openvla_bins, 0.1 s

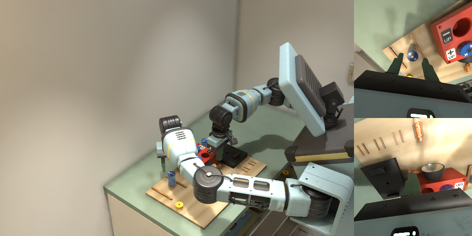R 179 167 1706, 2 84 55, -68 42 -61, 0. L -23 203 1622, 2 84 54, 99 -8 8, 50. Base. Camera 2031, -3 -84 -54

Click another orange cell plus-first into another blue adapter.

127 133 133 128 128 128 1 128 133 131 128 128 128 115 128 128 128
